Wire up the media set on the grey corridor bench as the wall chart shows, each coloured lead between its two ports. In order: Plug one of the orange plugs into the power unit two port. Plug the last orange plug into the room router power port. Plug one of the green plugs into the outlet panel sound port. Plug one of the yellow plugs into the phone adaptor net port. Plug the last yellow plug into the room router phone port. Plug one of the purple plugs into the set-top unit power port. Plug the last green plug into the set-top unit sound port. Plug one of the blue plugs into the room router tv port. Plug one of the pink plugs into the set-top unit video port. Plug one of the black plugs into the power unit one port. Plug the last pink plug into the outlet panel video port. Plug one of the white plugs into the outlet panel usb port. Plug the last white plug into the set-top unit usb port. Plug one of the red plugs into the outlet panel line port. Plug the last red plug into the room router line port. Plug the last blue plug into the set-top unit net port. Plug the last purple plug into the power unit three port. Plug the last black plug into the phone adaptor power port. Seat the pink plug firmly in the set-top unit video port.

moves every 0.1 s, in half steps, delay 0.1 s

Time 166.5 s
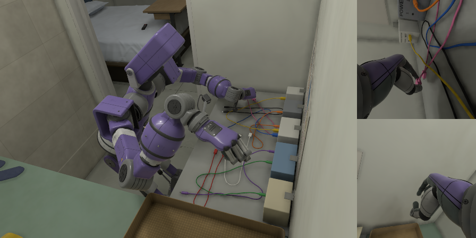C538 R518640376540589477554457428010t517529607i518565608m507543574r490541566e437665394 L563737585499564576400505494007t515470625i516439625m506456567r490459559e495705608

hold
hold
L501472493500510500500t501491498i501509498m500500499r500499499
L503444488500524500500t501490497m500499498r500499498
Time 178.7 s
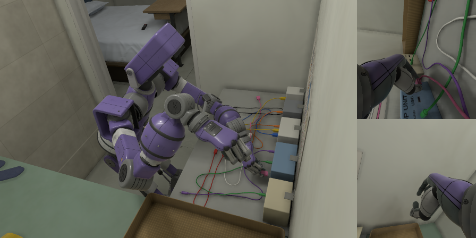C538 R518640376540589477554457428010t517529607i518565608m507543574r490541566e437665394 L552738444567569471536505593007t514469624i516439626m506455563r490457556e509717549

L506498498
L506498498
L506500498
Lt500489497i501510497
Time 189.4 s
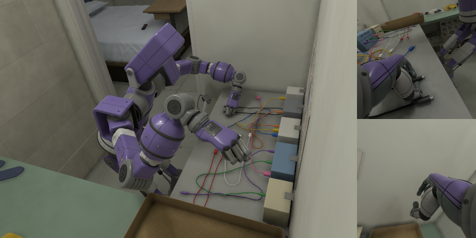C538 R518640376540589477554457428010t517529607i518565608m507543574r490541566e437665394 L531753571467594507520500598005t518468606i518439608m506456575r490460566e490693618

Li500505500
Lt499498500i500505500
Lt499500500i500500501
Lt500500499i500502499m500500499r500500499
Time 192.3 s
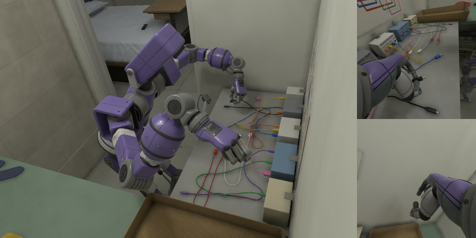C538 R518640376540589477554457428010t517529607i518565608m507543574r490541566e437666394 L541732568464593498463488592001t518466606i519443608m506455565r490457557e487675625

L505476507506464504500
L498482512506464504500
L508490508506464504500
L522496500506462504500
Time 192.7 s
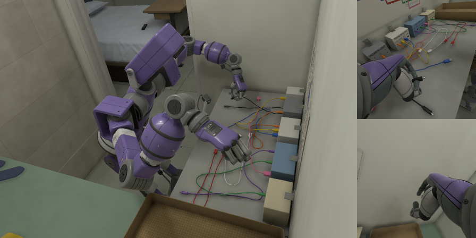C538 R518640376540589477554457428010t517529607i518565608m507543574r490541566e437666394 L542728570463593492441483579001t518466606i519443608m506455565r490457557e484663626

L530500494504462505500t502497499
L532502493504462505500
L532502493504462505500
L529504492504464505500
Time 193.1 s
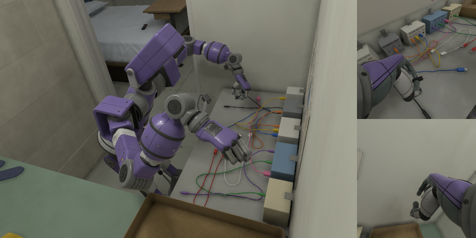C538 R518640376540589477554457428010t517529607i518565608m507543574r490541566e437666394 L549728568462591485422478559002t519466606i519443608m506455565r490457557e485666626

L531504491504464505500
L531504491504462505500
L531504491504462505500
L529504492503462507500
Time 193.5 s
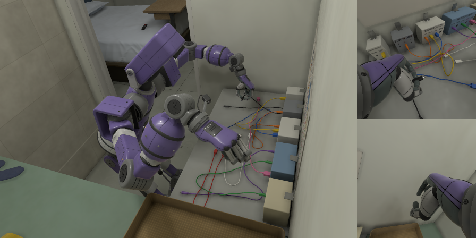C538 R518640376540589477554457428010t517529607i518565608m507543574r490541566e437666394 L555729566464590477411473536002t519466606i519443608m506455565r490457557e487675625

L529504492503464507500
L531504491503462507500
L530504489502462506500
L528504490501462506500t500496498i500503498
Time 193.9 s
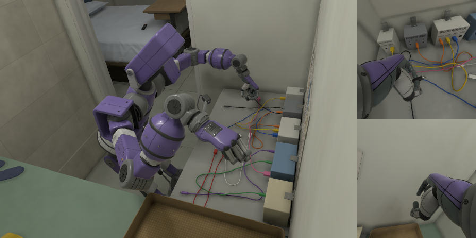C538 R518640376540589477554457428010t517529607i518565608m507543574r490541566e437666394 L561730564466589469406468511002t519466606i519443608m506455565r490457557e491682621

L529506492501464506500
L529506492501464506500i500503499
L528506490499464507500t500497499
L527504491499462507500
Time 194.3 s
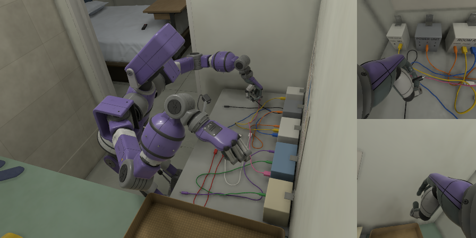C538 R518640376540589477554457428010t517529607i518565608m507543574r490541566e437666394 L568731562471587460408463486001t519466606i519443608m506455565r490457557e495688617

L527506491499464507500
L529506492499464507500
L529506492498462505500
L528506490498462505500
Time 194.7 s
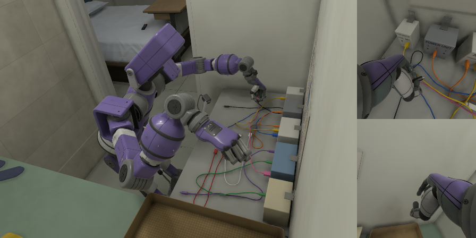C538 R518640376540589477554457428010t517529607i518565608m507543574r490541566e437666394 L574732560478585452418458462002t519466606i519443608m506455565r490457557e499692612

L527506491498464505500t501496498i501504497
L527508491496462506500t500497499i500503498
L527508491496462506500t501496499i501504498
L527508491496464506500i500503499
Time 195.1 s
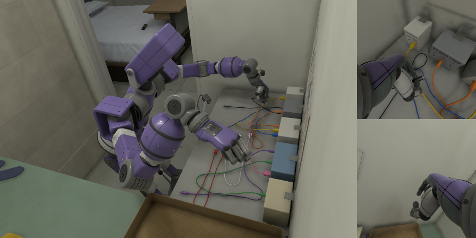C538 R518640376540589477554457428010t517529607i518565608m507543574r490541566e437666394 L580733558488583445432453443001t519466606i519443608m506455565r490457557e503696606

L527508491495464504500t500497499
L527510491495464504500t500496498i500504498
L526512489495462504500t500497498
L526514489495462504500
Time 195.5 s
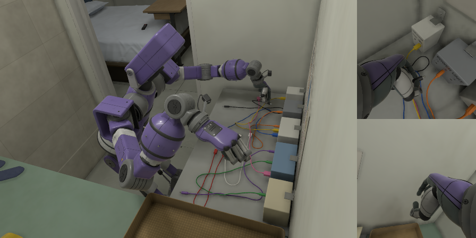C538 R518640376540589477554457428010t517529607i518565608m507543574r490541566e437666394 L585735556499581441448449431001t519465606i518443608m506455565r490457557e506698601

L526520489494464502500t500496498i501504497m500500499
L526524489494470502500t500495498i501505497r500500499
L524528490496482502500t500494498i501506497
L522528491t500497499i500503499m500500499
